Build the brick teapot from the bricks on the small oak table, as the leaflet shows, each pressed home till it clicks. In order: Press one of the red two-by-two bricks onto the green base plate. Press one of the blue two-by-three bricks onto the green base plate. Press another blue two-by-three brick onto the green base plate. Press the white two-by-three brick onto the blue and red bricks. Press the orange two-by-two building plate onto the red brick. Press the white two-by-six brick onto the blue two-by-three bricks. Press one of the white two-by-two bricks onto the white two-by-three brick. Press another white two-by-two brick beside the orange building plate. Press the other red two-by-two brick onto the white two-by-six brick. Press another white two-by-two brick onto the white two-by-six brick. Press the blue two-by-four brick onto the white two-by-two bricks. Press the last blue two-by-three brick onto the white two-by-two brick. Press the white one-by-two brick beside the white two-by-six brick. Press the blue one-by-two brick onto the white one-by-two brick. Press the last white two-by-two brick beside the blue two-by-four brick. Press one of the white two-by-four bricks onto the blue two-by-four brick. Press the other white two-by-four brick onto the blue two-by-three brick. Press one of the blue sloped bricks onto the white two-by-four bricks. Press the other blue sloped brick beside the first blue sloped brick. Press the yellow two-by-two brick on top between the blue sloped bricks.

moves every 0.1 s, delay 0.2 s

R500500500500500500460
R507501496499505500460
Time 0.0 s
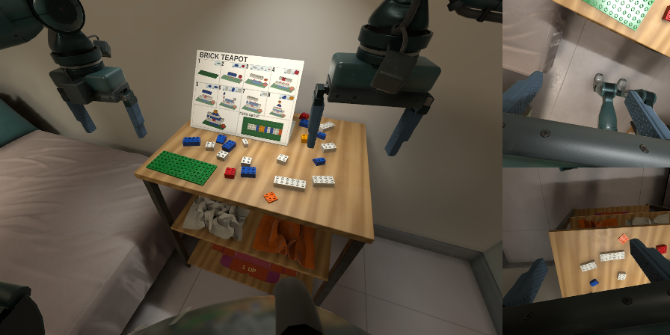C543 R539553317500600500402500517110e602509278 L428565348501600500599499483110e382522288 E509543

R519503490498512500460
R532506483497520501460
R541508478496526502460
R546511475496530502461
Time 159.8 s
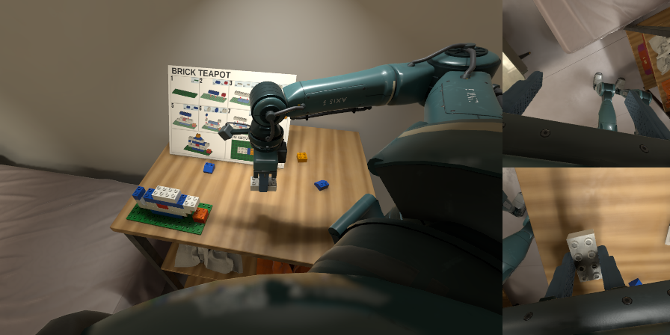C546 R501604336500600500505500600031e572538339 L362564256500600501578499562110e376520182 E461546

R448497501500503501500
R448498502500503501500
R449499502500503500500
R448499502501503501500
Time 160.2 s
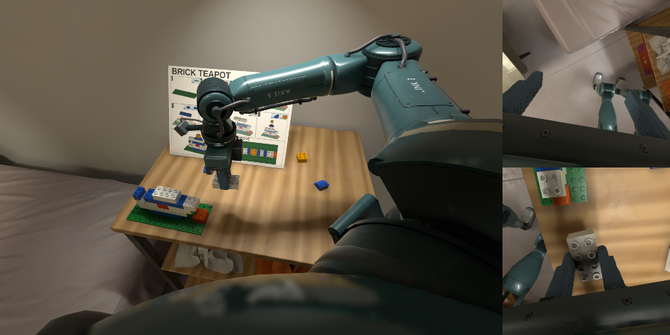C546 R478603337500600499510500600031e549538346 L362564256500600501578499562110e376521182 E461546

R448499502501503501500
R448500502500503500500
R448501502500503500500
R449502501500504501500
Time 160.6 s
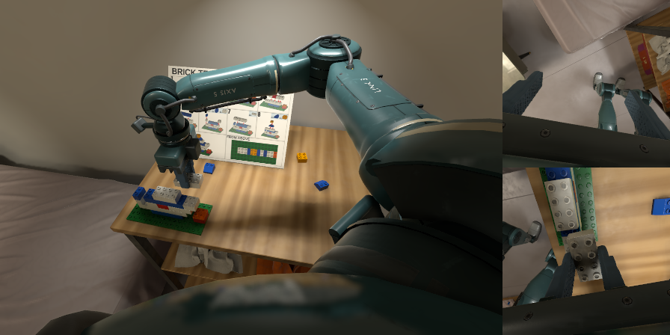C546 R452602338501600500515500599031e526539345 L362564256500600501578499562110e376521182 E461546

R454503502501504501500
R461504502501503501500
R475508502501502501500
R488512502500502500500
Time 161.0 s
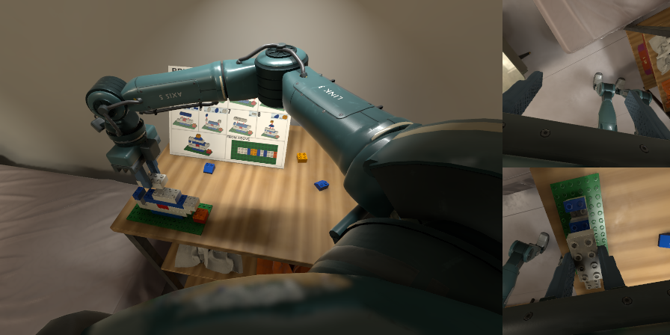C546 R432603338501600500521500598031e506541338 L362565256500600501578499562110e376521182 E461546

R496509502
hold
hold
hold
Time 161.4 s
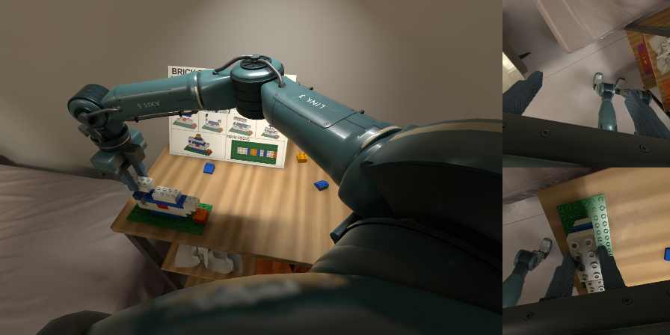C546 R428607339501600500523500597031e502543336 L362564256500600501578499562110e376521182 E461546

R501502499
R502505499
R502509499
R502511500
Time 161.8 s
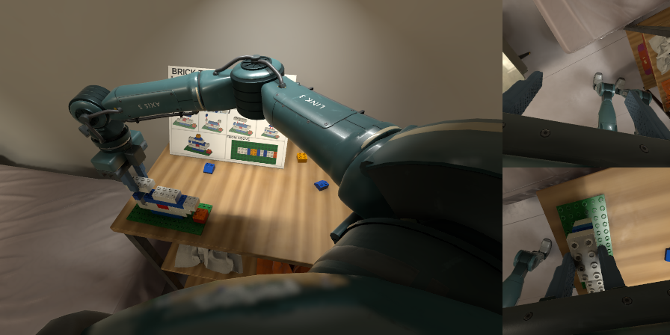C546 R429608339500600500522500597031e503543336 L362565256500600501578499562110e376521182 E461546

R501510500
R501507500
R500505500501500501500
R500505500
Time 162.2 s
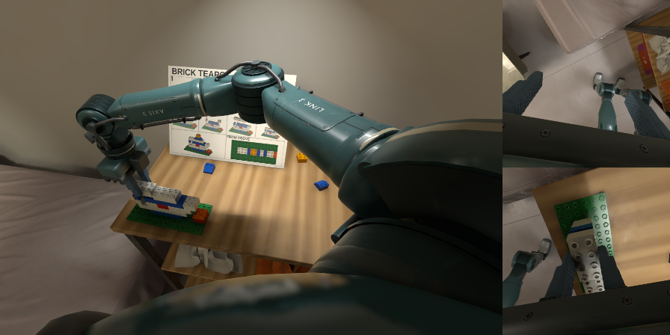C546 R429612339500600500522500597031e503545336 L362565256500600501578499562110e376521182 E461546

R501506500500500500500
R502509500499500499500
R502512500
R503515500
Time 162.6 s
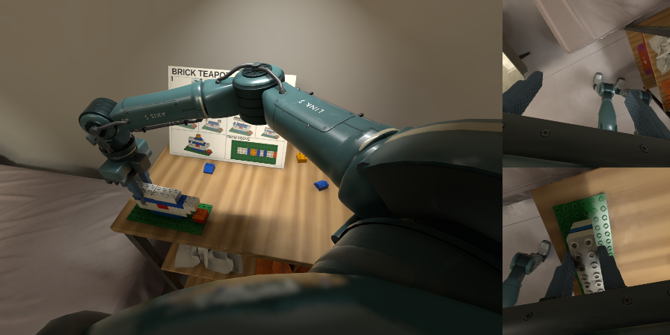C546 R429613339500600500523500597031e503546337 L362564256500600501578499562110e376521182 E461546

R503513500
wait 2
R502507500
R501502500500500499512
R501501500
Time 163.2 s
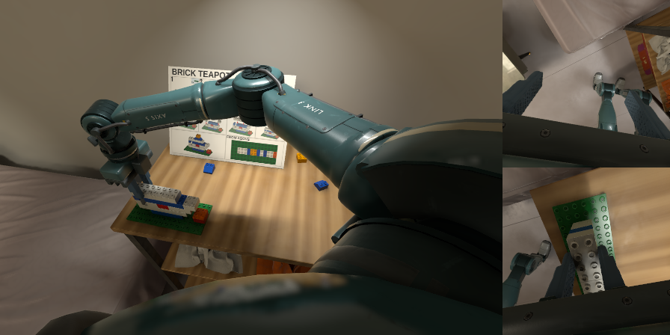C546 R429614339499600500523500597031e503546337 L362565256500600501578499562110e376521182 E461546

R501500500
hold
R500497500
R500488500500497500500
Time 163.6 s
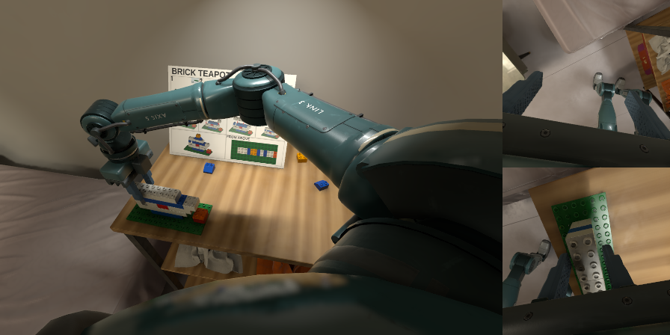C546 R430614339500600500523500597043e503546336 L362564256500600501578499562110e376521182 E461546

R502478503500491500500
R510477512500482500500
R519482521500473500505
R527489530500469500500
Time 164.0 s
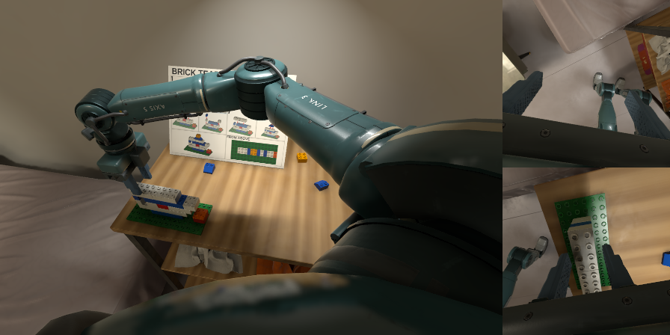C546 R431606341500600500508500600043e506542338 L362564256500600501578499562110e376521182 E461546

R530494535500468500500
R532499537500468500500
R533503538500468500500
R533509538500468500500
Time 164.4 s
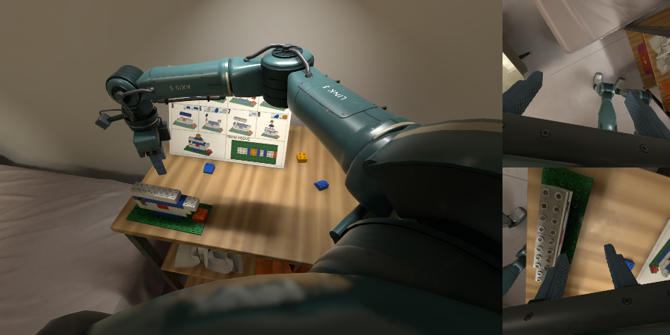C546 R446603357500600500455500590048e518540343 L362564256500600501578499562110e376521182 E461546

R531514536500468500500
R528521533500468500500
R525528529501469500500
R519535521501471500500
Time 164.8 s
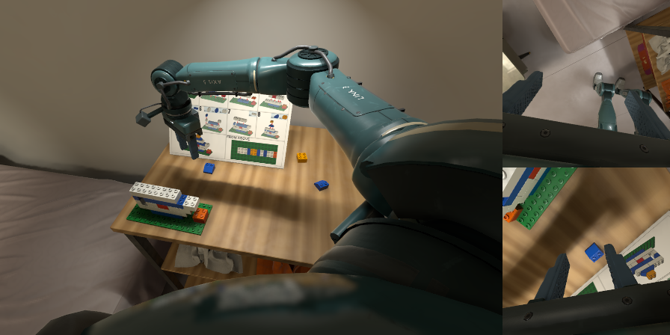C546 R458609371500600500422500563048e528543345 L362564256500600501578499562110e376521182 E461546

R512537514500473500500
R506532507500480500500
R502523502500489500500
R500512500501495500500
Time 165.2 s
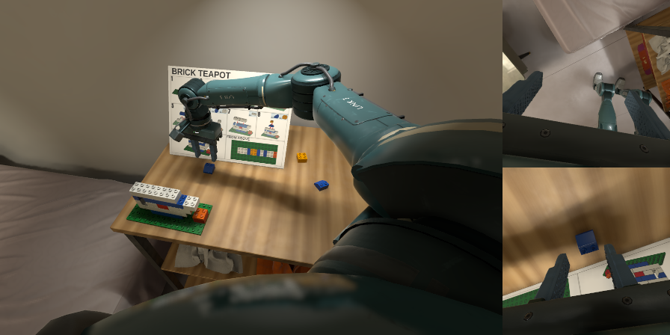C546 R465625378500600500404500528048e529550344 L362564256500600501578499562110e376521182 E461546

hold
hold
hold
hold
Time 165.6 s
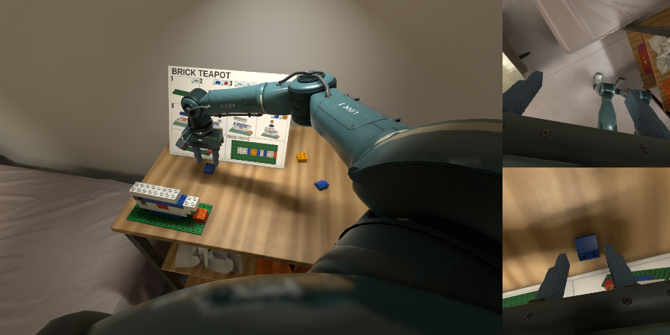C546 R465627378500600501403500525048e529552344 L362564256500600501578499562110e376521182 E461546

R500506502
R499512504499499500500
R499515503
R500515500
R501511500
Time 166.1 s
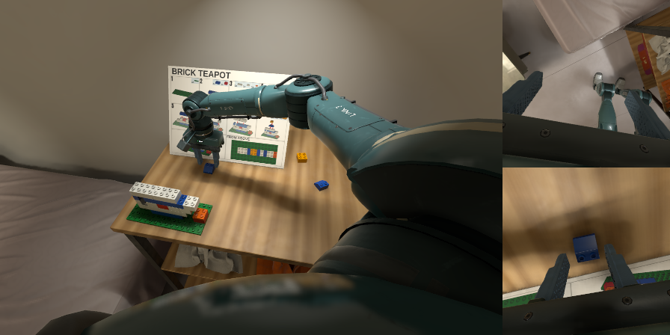C546 R465631379500600500403500524048e526554343 L362564256500600501578499562110e376521182 E461546

R500506500
R499503500
hold
hold
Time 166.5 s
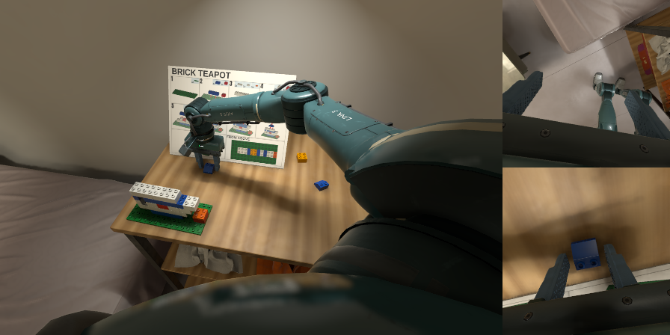C546 R465635379500600500403500524048e526556343 L362564256500600501578499562110e376521182 E461546

R500500500500500500460
R500500500500500500460
R500500500500500500460
R500500500500500500467
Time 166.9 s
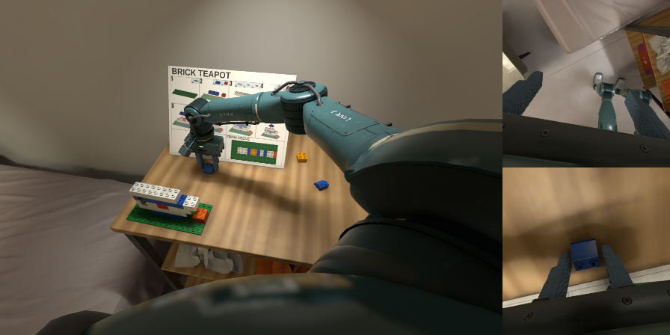C546 R465635379500600500403500524033e525556343 L362564256500600501578499562110e376521182 E461546

hold
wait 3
R500487499500504500500
R499474497500509500500e507483505
R495467492500518500500
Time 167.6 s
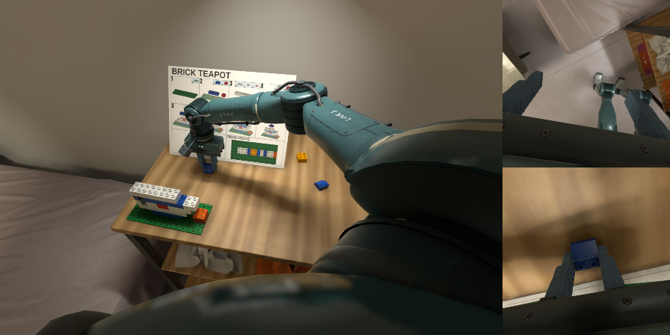C546 R465633379500600500404500526031e526555343 L362565256500600501578499562110e376521182 E461546

R491467485500527500500
R486469477500530500500
R483473471499530500500
R480476467499530500500
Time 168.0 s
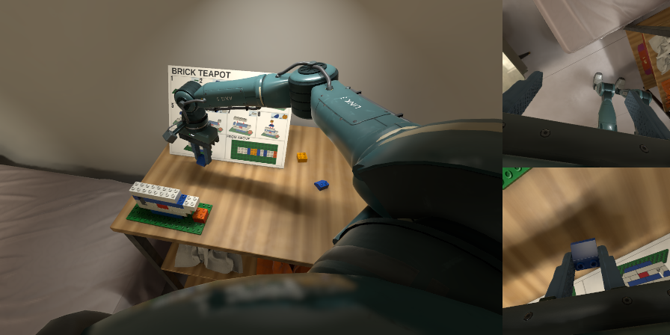C546 R460618372500600500419499559031e528547345 L362564256500600501578499562110e376520182 E461546

R478479465500531499500
R478481463500531499500
R477483463499531500500
R477485463499531500500
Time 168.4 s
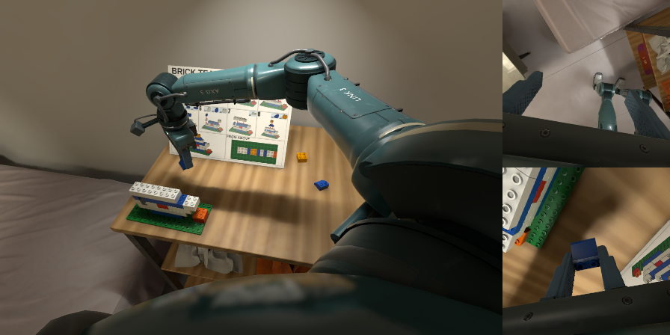C546 R450607355500600500459500591031e524542344 L362564256500600501578499562110e376521182 E461546

R478487464500531500500
R480491467500530500500
R483495472500529500500
R489503483500522500500
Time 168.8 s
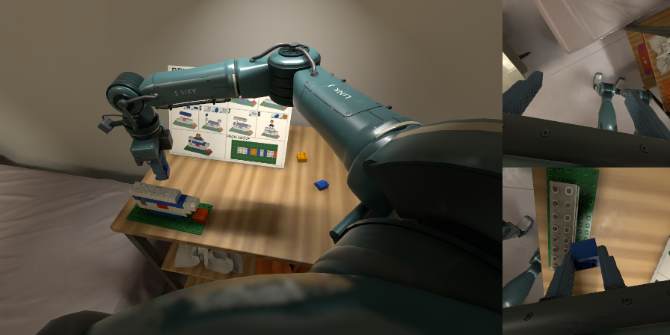C546 R441603342500600500499500600031e515540342 L362564256500600501578499562110e376521182 E461546

R495509492499514500500
R499508498499507501500
R500503500
hold
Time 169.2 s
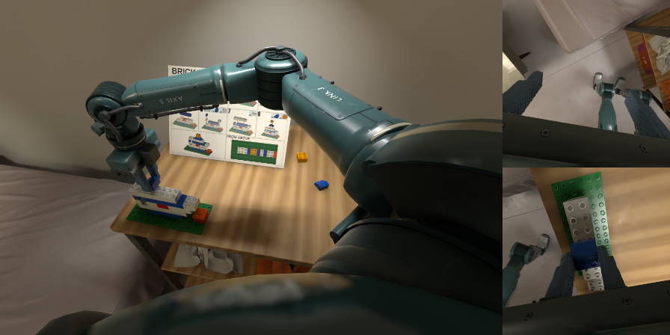C546 R438605337500600500522500597031e512541341 L362564256500600501578499562110e376520182 E461546

hold
R500503500
R501506500
R501506499500501499500
R500505500
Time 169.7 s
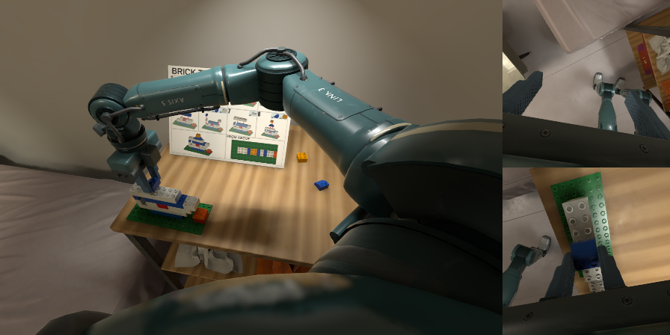C546 R438606337499600500522500597031e512542341 L362564256500600501578499562110e376520182 E461546

R500504500
R500504500
R501506500
R501509500
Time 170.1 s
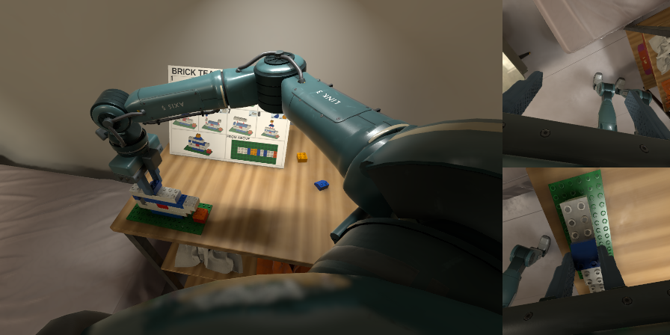C546 R438608336500600500523500597031e512543341 L362564256500600501578499562110e376521182 E461546

R502512500500500499500
R502514500499500498500
hold
hold
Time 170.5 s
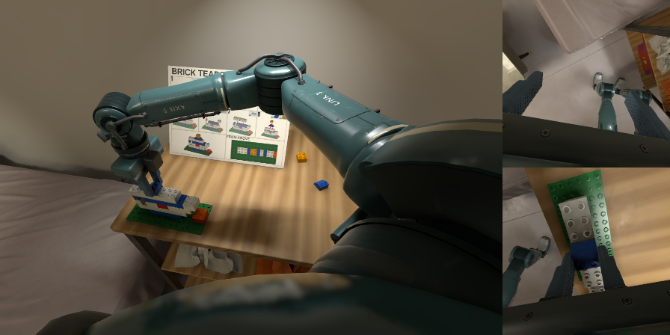C546 R438609337500600500523500597031e512544341 L362564256500600501578499562110e376521182 E461546

hold
R501507500500500499500
R500501500500500500512e500497500
R500500500e500496500
Le500502501
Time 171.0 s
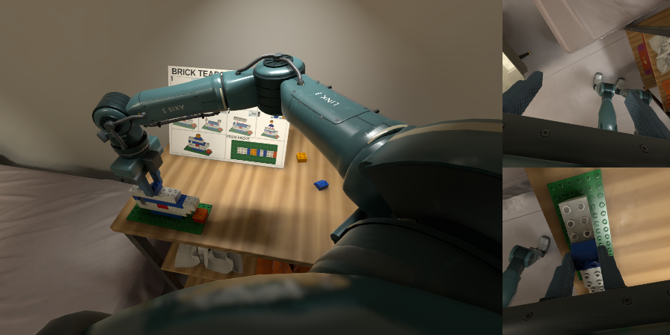C546 R438610337500600500523500597035e512544341 L362565256500600501578499562110e376521182 E461546

hold
R500497500500499500500
R501490500500497500500
R503484500500493500500
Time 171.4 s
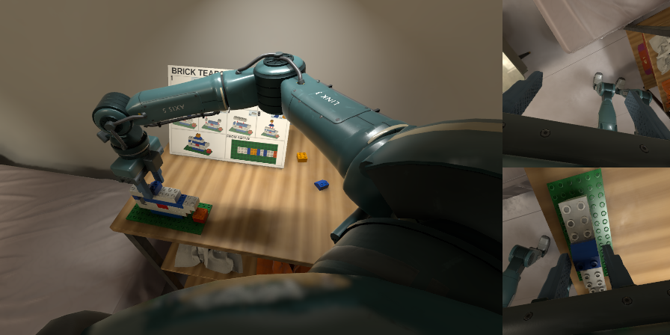C546 R438609336500600500523500597043e512543341 L362564256500600501578499562110e376520182 E461546

R509487500500483500500
R518495499500473500505
R526500500500469500500e525495508
R531501501500469500500
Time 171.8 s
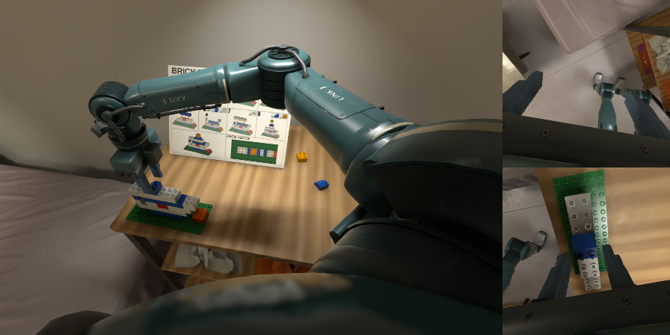C546 R442604336500600500498500600046e516540343 L362564256500600501578499562110e376520182 E461546

R534501501500470500500
R536502501500470500500
R538503502500469500500
R539503503500469500500
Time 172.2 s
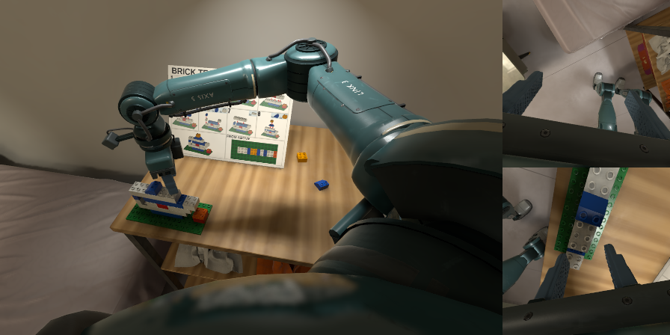C546 R455604336500600500458500591048e531539346 L362564256500600501578499562110e376520182 E461546

R540503504500469500500
R541504505500469499500
R542504505500469499500
R542504506500469500500e541496493
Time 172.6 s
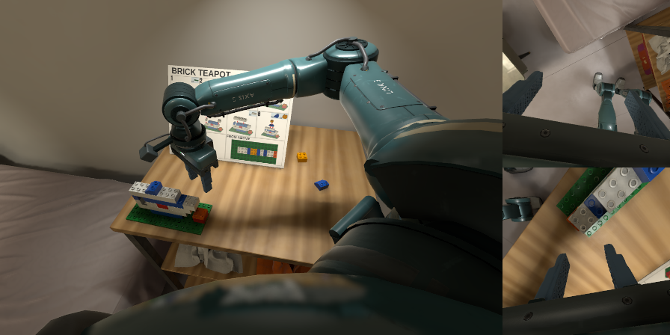C546 R473605338499600500421499561048e549539346 L362564256500600501578499562110e376520182 E461546

R542505507500469500500
R542505507500469500500
R542506508500469499500
R542505509500470499500
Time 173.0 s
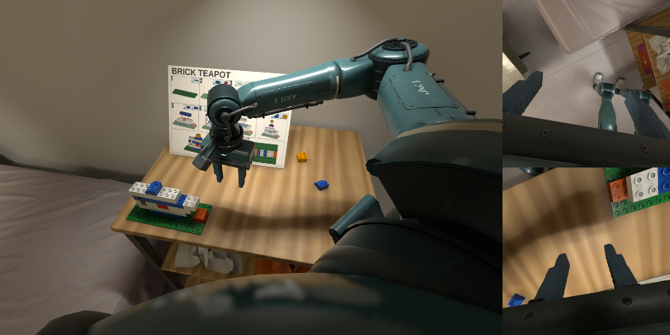C546 R494608340499600500401499512048e568539341 L362564256500600501578499562110e376521182 E461546

R543506510500470499500
R544507510501472500500
R547507512500482500500
R550508514500492500500
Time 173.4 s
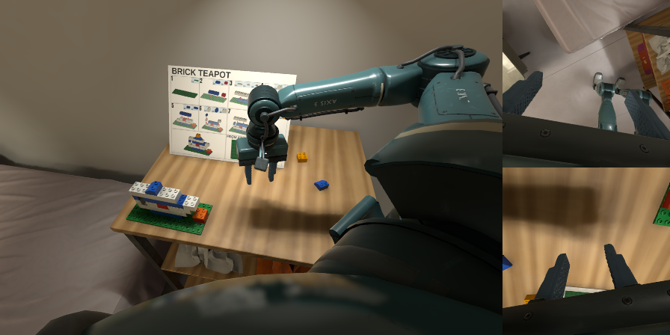C546 R513611344500600500405500468048e585540331 L362564256500600501578499562110e376521182 E461546

R550509516
R550510517
R549512518
R547515518
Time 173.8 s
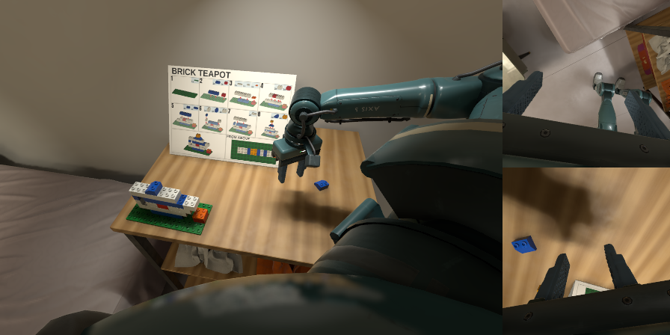C546 R533614350499600500408499461048e600539318 L362564256500600501578499562110e376521182 E461546

R542517517
R535519515e506502491
R521520509
R509518504
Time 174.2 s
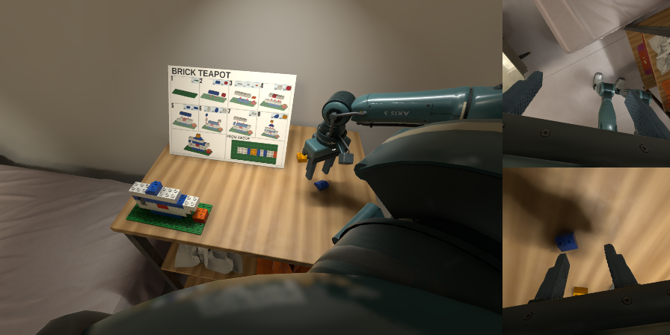C546 R553621357499600500408499461048e605539310 L362564256500600501578499562110e376521182 E461546

R503510502
hold
hold
hold
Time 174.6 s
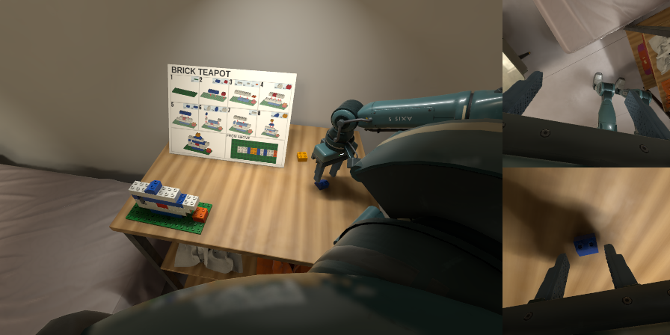C546 R557626359500600500408500461048e605538311 L362563256500600501578499562110e376520182 E461546

hold
R499500500
hold
R499500500
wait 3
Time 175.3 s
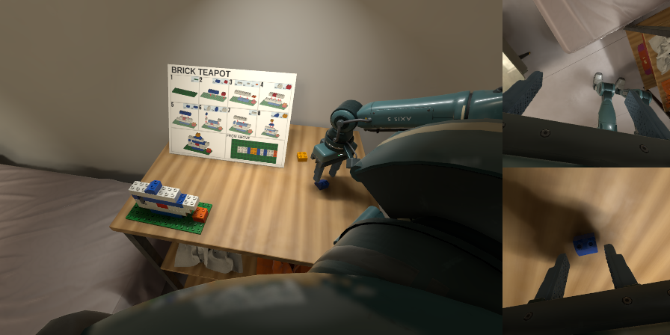C546 R557626359500600500408500461048e605538311 L362563256500600501578499562110e376520182 E461546

R500506499
R500512499501500499500
R500515500
R500515500
R500511500
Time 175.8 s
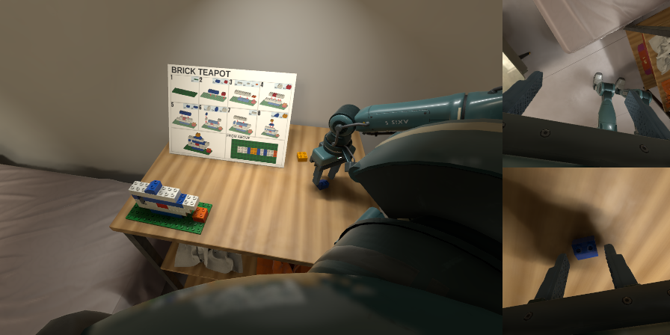C546 R557630359501600501408501461048e604539313 L362563256500600501578499562110e376520182 E461546

R501506500
R500503500
hold
hold
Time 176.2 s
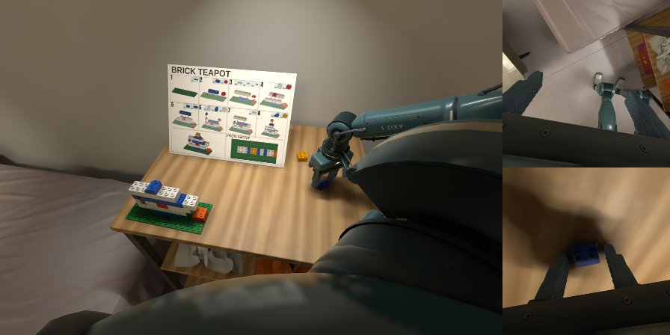C546 R557634359501600501408501461048e602539315 L362563256500600501578499562110e376520182 E461546

R500499500500500500460
R500499500500500500460
R500500500500500500460
R500500500500500500465
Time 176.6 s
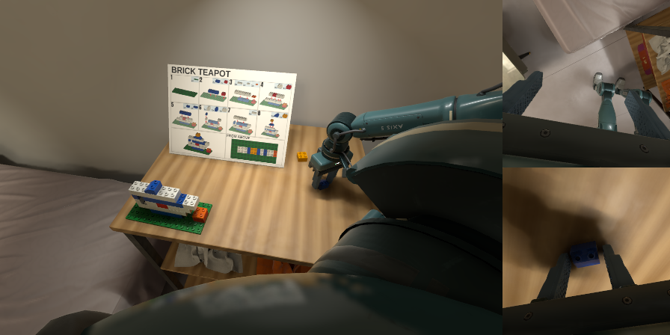C546 R557634359501600501408501461035e602539314 L362563256500600501578499562110e376520182 E461546

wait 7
R501500500
hold
hold
hold
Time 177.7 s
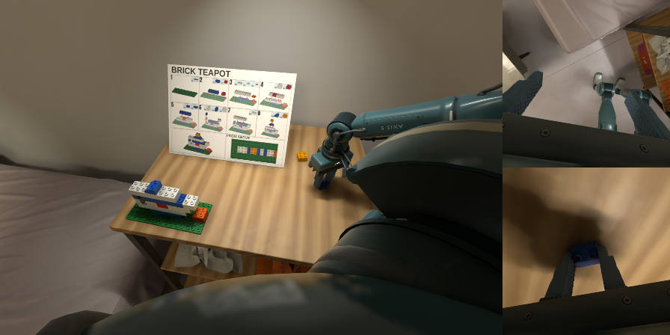C546 R557634359501600501408501461031e603539314 L362563256500600501578499562110e376520182 E461546

R498488500500504500500
R495474499500510500500
R483468496500519500500
R469469493499527500500
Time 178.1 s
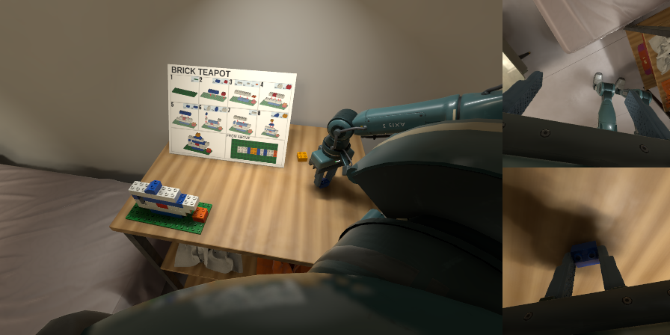C546 R556628358501600501405501468031e604538312 L362563256500600501578499562110e376520182 E461546

R459473491499529500500
R453478489500528500500
R450481488500527500500e478500525
R449484488500527501500e474498528
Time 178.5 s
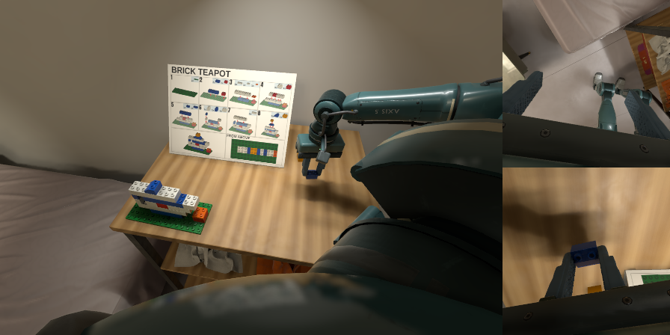C546 R536615354501600501401501514031e600539318 L362563256500600501578499562110e376520182 E461546

R449486488500526501500e469497529 Le501497499
R449488488499525500500
R448487489500525500500
R448489488500525501500
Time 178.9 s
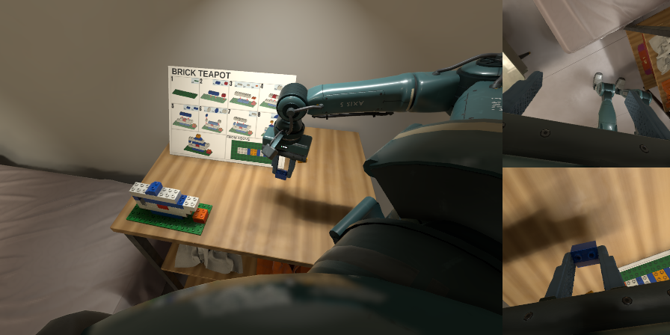C546 R513609349501600500414501551031e586539331 L362564256500600501578499562110e376520182 E461546

R448490487500524501500
R448491488499524500500
R448491488499525500500
R448491488500525501500e449495513
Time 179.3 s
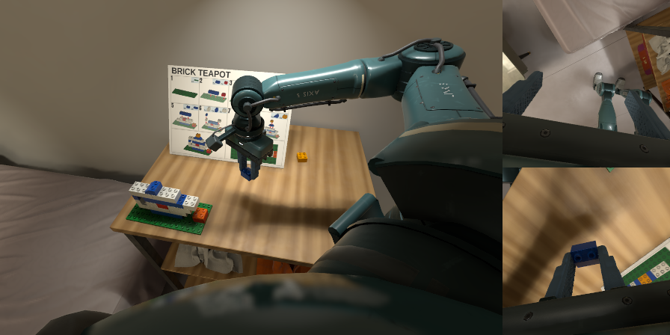C546 R490605344501600500438501579031e566538342 L362564256500600501578499562110e376520182 E461546

R448491488501525501500e448494509 Le499503501
R447492488500526501500e449497505
R447493488500527500500e449498501
R448493488500528500500e448497497
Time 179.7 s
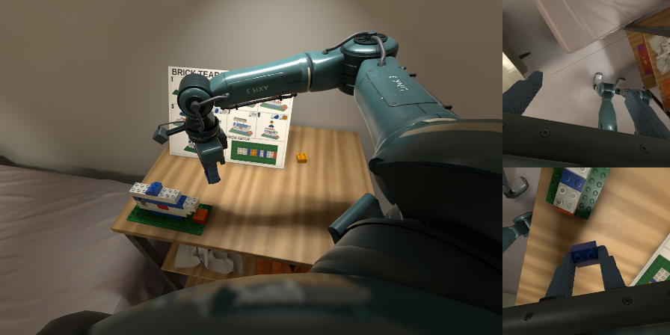C546 R466601339501600500473500596031e543537346 L362564256500600501578499562110e376521182 E461546

R453496489500528500500e453499494
R460498491500527501500
R475504495500521501500
R488510498500514501500
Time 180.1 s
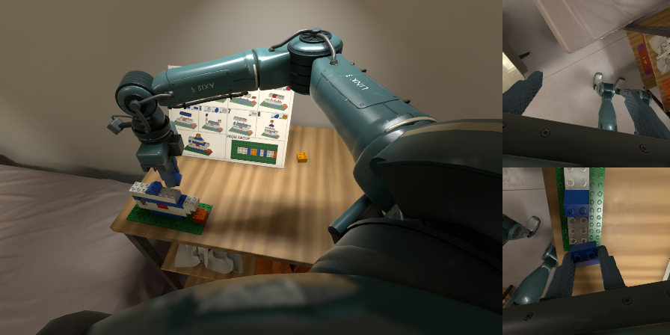C546 R447600335501600499514500599031e522536344 L362564256500600501578499562110e376521182 E461546

R497508499500507500500
R500503500
hold
hold
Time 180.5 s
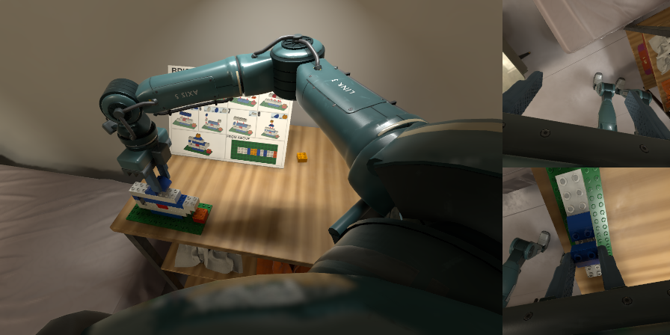C546 R445602335501600499523500597031e519537343 L362564256500600501578499562110e376521182 E461546

R501502500500500501500
R501504499
R500508499
R499511500
R499510501
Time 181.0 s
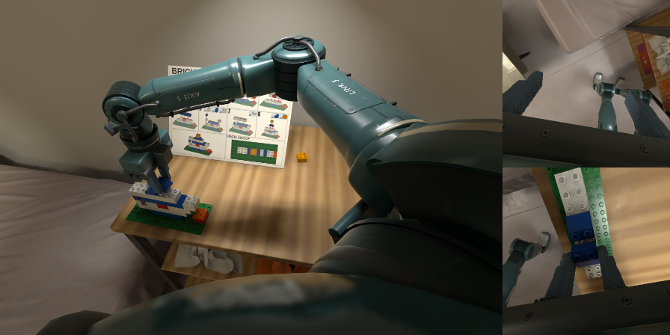C546 R445605335500600499523501597031e519538343 L362564256500600501578499562110e376521182 E461546

R499508501
R499505500
R500504500
R501506500
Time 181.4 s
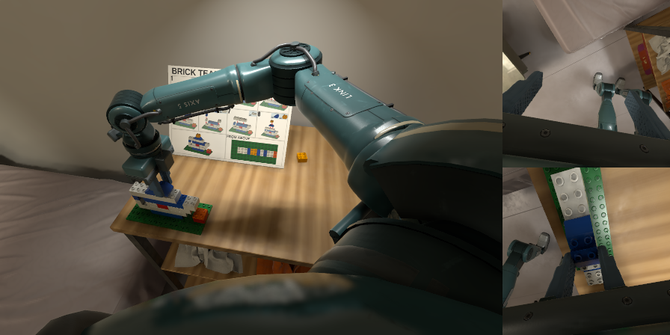C546 R445608335500600500523500597031e518540343 L362564256500600501578499562110e376521182 E461546

R501509500
R502512500500500499500
R502514500
R503513500
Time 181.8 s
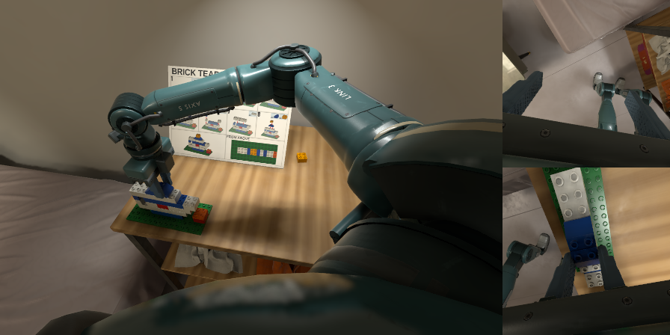C546 R445609335499600500523500597031e518541343 L362564256500600501578499562110e376521182 E461546

R503513500
R503513500499500498500
hold
hold
R502507500500500499500
